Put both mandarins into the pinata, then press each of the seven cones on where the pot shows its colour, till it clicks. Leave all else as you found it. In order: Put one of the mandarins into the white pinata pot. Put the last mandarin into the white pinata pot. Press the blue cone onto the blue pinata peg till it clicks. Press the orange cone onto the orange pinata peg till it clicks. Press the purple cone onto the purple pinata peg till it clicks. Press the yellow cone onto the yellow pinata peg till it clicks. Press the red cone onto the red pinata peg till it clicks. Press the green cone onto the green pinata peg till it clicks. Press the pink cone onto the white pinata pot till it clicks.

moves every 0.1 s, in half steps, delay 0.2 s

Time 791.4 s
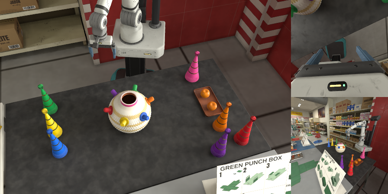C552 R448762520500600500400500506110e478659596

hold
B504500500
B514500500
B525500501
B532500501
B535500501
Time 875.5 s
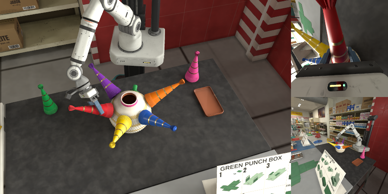C552 R449781440547573451447568550053e453679533

R498500500
hold
R498498500
hold
hold
R500500500500500500520
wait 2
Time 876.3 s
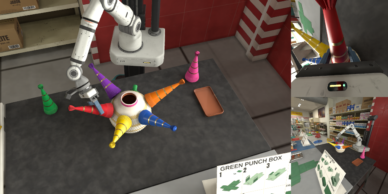C552 R449781440548573451447568550053e453679533

hold
hold
hold
R488480514500500500511
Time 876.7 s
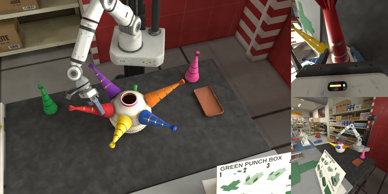C552 R449781440548573451447568550073e453679533

R473458527500498500500
R457442540493492507500
R445440541485486512500
R432446539480482517500
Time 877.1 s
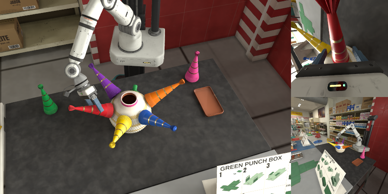C552 R447777443548573451447568550084e453677536

R422456536478480519500
R413464533478480519500
R405468534476480521500
R401472534476480521500
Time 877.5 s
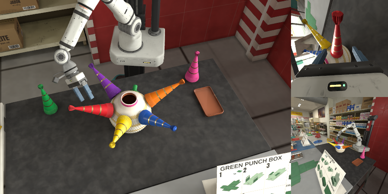C552 R430765452545571446432567531084e449672547

R401474534476480521500
R401474534476480521500
R403474534476480521500
R403474534476480521500
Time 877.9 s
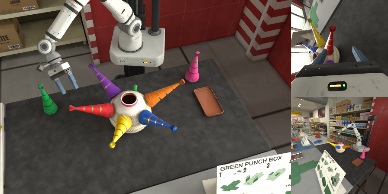C552 R411759458544568441421560511084e443673550

R406478536476482521500
R410488539476482521500
R415498543476480521500
R419518546476480521500
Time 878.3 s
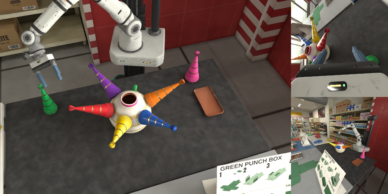C552 R388753467542563435412545486084e431678554

R424538552476480519500
R432556555478480517500
R442570554480480517500
R452578550482480514500
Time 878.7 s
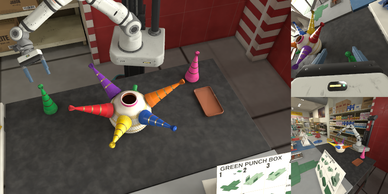C552 R373757476543558431410529468084e422683556

R458584548484482514500
R466592538484482514500
R479594529484482514500
R491578511485486512500
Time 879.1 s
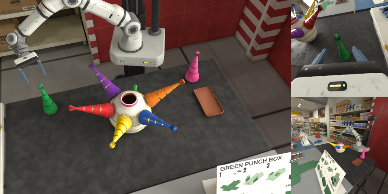C552 R362774487547554430413513452084e408695559

R498556500489490507500
R501528496
hold
hold
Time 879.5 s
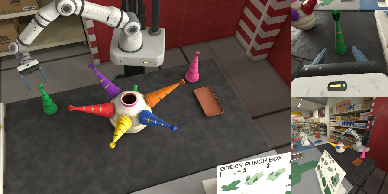C552 R359791490551549430419500441084e399707558

hold
R523524471
R543546440500498502500
R550554431
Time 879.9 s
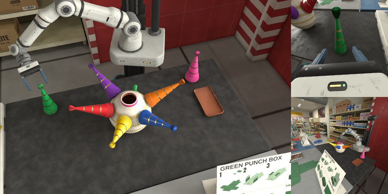C552 R359792489551550430419500441084e400708556

R543546440
R538540451
R533534454500500500488
R524526465
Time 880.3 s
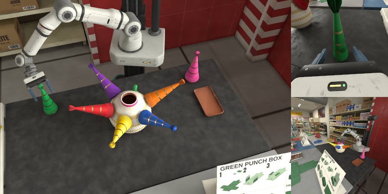C552 R369802476551550430420500440084e402711547

R517518478
R511508489
hold
hold
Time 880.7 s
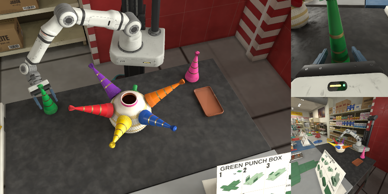C552 R374807470551550431420500440075e402713544

R498498500500502500460
R498500500500500500460
R500500500500500500460
R500500500500500500460
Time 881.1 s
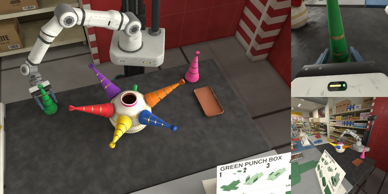C552 R374808469551550430419500441059e402713544

R500500500500500500490
R500500500500500500490
R500500500500500500490
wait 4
R502474502500498502500
R506448501499494506500
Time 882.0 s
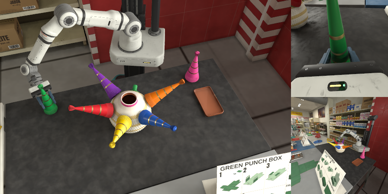C552 R374808469551550430419500441053e402713544

R519430504498484512500
R531430506496474519500
R545432507497470523500
R555434505497468525500
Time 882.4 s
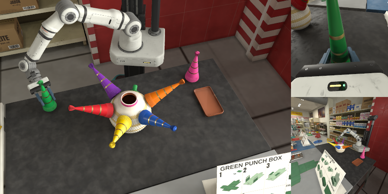C552 R377797469553553434425494435053e408704545

R563436506497468523500
R569440508496468521500
R576444509496468521500
R578446509497468523500
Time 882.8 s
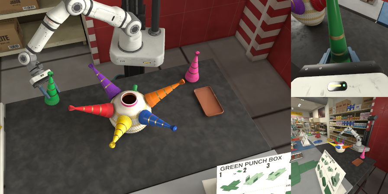C552 R389783471557561445444480420053e420691546

R580446510497468523500
R582446512496468521500
R582448512495468521500
R582450512495468521500
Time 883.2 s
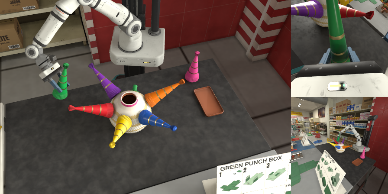C552 R406771473558569457469470410053e434678549

R582452512496468521500
R584452512497468523500
R584454514497468523500
R583454516496468521500
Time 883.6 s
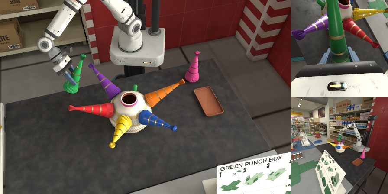C552 R422762475556576466492464407053e446671553

R581458516496468521500
R583466518496468521500
R584474524496468521500
R582480528496468521500
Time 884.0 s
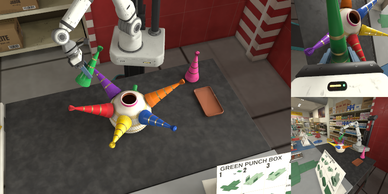C552 R439752478549584477521463410053e461664561

R581492532496468521500
R581502536498468520500
R577512539500468520500
R574520541500468520500
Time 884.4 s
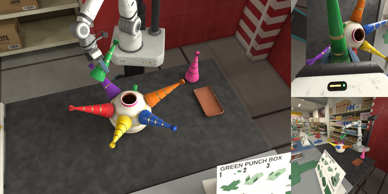C552 R457748484539591485547466419053e472660571

R572530544500466518500
R570536544500466518500
R568544544498468518500
R564548543498468518500
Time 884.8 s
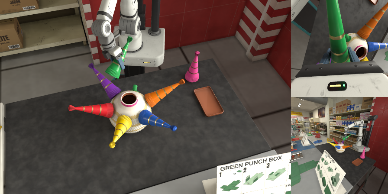C552 R476754494526596494573476436053e479659581

R559552539498466518500
R554554530498466520500
R547556520498468520500
R537554509496470519500
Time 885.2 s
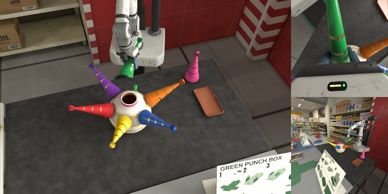C552 R488763502515599497587486454053e480659585

R526544499496476513500
R515532494497482508500
R505516495499490504500
R502504498
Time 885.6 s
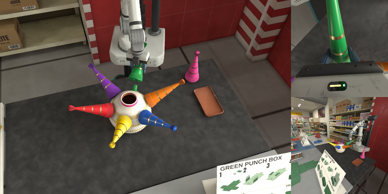C552 R496774505501600497597498474053e482659579

hold
hold
R493508493
R488514485
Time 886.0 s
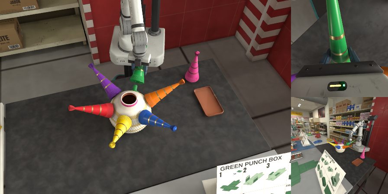C552 R497777504500600496598499479053e482659577

R490516481
R494512481500502502500
R496510480
R495512476
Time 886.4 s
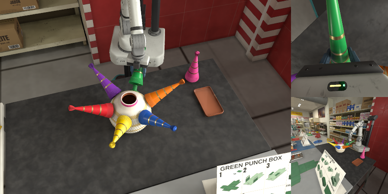C552 R495779501500600496598499478053e483660572

R493514475
R493512477
R496510480
R496506484
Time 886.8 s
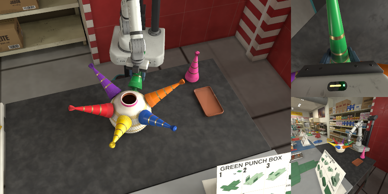C552 R494782496499600497598500478053e484661566

R497504492
hold
hold
R500500498
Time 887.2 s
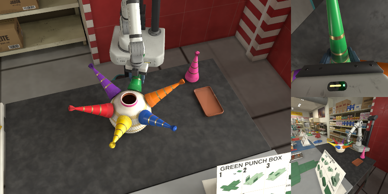C552 R493783494499600497598500478053e484661564

R500498500
R500498502
hold
hold
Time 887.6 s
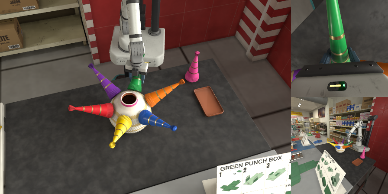C552 R493783494499600497598500478053e484661564

R500500500500500500520
hold
hold
hold
hold
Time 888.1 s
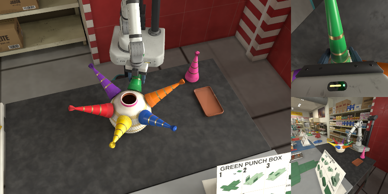C552 R493783494500600497598500479070e484661564

hold
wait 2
R500466502500500500487
R502430504
R513408510500504502500
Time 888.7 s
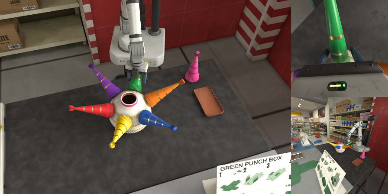C552 R493783494499600497598500478073e484661564

R530404514501506506500
R557418523501506506500
R579436535502506502500
R594460541504504500500
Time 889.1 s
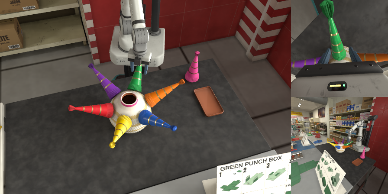C552 R498763496497600497597502476060e483659576

R602476542504504498500
R606488543504506498500
R606492545504506498500
R605494548504504498500
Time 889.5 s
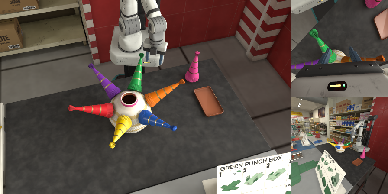C552 R518755505496600498596503472060e483659583

R605496548501504496500
R605496550501506496500
R605496551501506496500
R605498551503506496500
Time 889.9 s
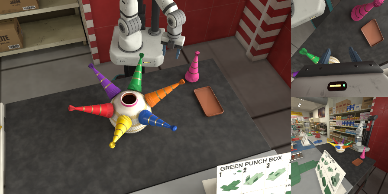C552 R540753515497600499595502469060e485659581

R603498554
R603498554501506496500
R601500552500508496500
R582502542500508498500
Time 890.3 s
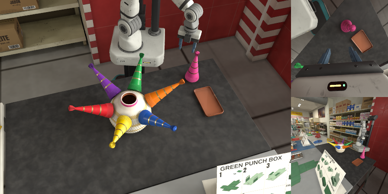C552 R565752528499600500593501464060e494660578

R558504529500506498500
R528502517500504498500
R509500507
hold
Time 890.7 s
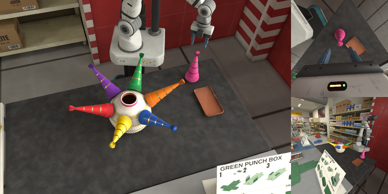C552 R578753535500600499592500460060e501661576

hold
hold
hold
R500544498
R500586498
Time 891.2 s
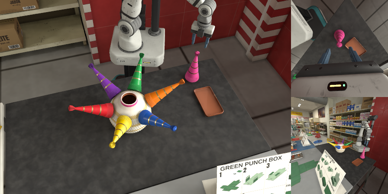C552 R578753535500600499592500460060e501661576

R500598498502500500500
R500586498
R500574498
R500566498500500500488
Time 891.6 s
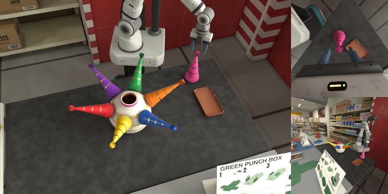C552 R578767535500600500592500460060e506663573

R500550500
R500534500
R500516500
hold
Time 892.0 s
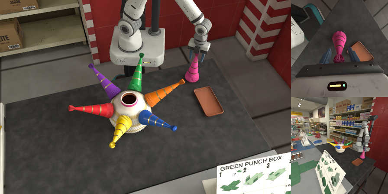C552 R578782534500600501591500460048e513666569

hold
R500500500500500500460
R500500500500500500460
R500500500500500500460
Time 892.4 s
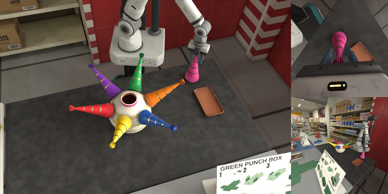C552 R578783534500600500592500460048e514666569

R500500500500500500463
hold
hold
hold
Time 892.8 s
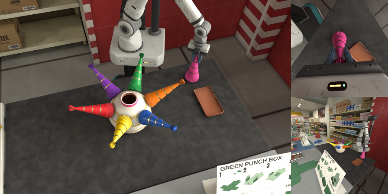C552 R578783534500600500592500460027e514666569

hold
R498472500
R494442497502502500500
R476420483
R457416465504504501500
R441422449504504503500
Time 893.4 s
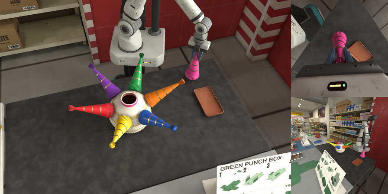C552 R576775534500600501591500459027e510665570

R432432442502504504500
R428438440500504504500
R426442439500504504500
R424444437500504504500
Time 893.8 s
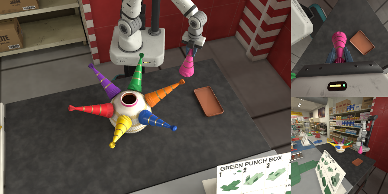C552 R562758521499600504590503456027e497661573

R422446437500504504500
R420448437500504502500
R420450437500504502500
R419450435500504504500
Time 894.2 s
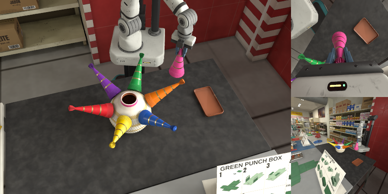C552 R548747510497600505589504454027e492660574

R417452436500504504500
R417454436498504502500
R417456436498504502500
R417458434498504502500
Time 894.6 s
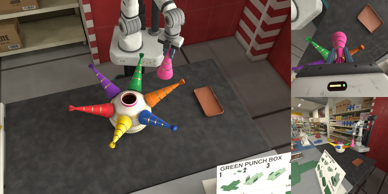C552 R530737496497600505587506451027e488660573

R419460429496504502500
R418462427496504500500
R421466429496502500500
R418472427496504500500
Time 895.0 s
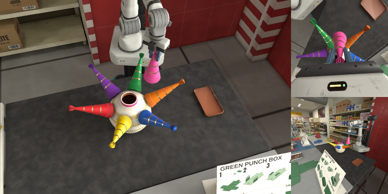C552 R513727481496600504586505449027e487660569

R418478423494504499500
R418486423496504499500
R422498427496504499500
R445516444498504496500
